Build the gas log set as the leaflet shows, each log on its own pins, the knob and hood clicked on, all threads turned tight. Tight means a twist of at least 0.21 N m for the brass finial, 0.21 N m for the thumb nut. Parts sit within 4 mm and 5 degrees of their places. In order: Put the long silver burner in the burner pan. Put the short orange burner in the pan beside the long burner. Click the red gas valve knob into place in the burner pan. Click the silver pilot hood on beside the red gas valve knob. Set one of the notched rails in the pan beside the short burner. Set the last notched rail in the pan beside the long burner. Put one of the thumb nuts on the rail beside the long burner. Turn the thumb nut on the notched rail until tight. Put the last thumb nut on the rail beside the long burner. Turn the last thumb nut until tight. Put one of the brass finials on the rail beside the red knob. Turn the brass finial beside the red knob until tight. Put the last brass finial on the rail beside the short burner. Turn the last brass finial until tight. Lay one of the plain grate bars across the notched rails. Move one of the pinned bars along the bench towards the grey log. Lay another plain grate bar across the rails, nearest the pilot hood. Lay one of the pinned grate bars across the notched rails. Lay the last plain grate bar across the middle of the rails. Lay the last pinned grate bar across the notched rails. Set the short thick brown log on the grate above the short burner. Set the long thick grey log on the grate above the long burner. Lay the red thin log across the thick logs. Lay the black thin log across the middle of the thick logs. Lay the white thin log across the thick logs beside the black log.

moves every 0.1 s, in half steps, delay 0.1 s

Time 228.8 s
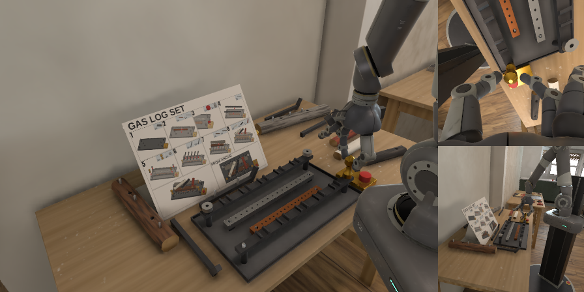C532 R586633427499600500464500593037t500469676i530623659m500529678r470624657e580486366

R500500500500402500500
R500500500500400500500
R500498500500400500500
R500500500500400500500
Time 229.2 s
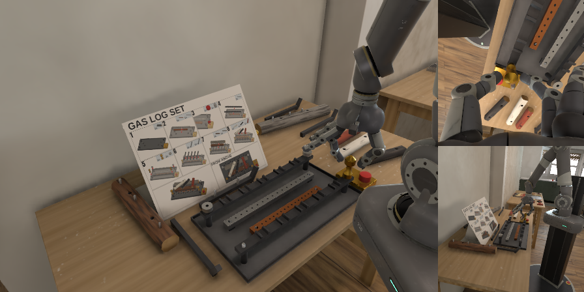C532 R586633427499600499409500541037t500469676i530623659m500529678r470624657e581486366

R500500500500402500500
R499500498500402500500t500505500i500502498m500495500
R500500500500400500500
R500500500500404500500m500495500
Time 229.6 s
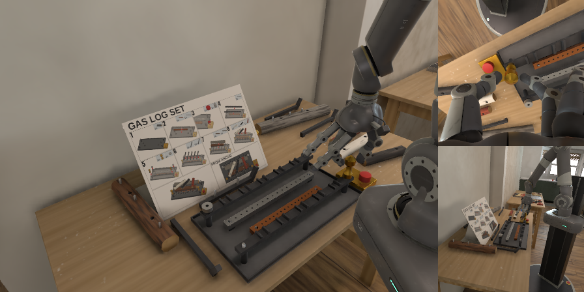C532 R586633427500600499406500466033t500471676i530622659m500527678r470624657e582486366

R500500500500436500500t500505500m500495500
R500500500500476500500t500505500m500499500
Rt500501500m500497499
Rt500506498i500501499m500489496r500497503
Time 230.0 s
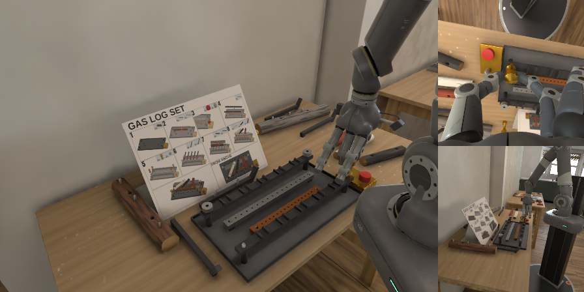C532 R586633427500600499426500433027t500475676i530622660m500525679r470624657e583486366

R499500498500504500500t500511495i500497502m500480492r500494505
R500500500500536500500t500514494i500493505m500476490r500493506
R500500500500576500500i500493506m500477491r500492506e504500498
R500498500500596500500t500514495i500495503m500477491r500492506
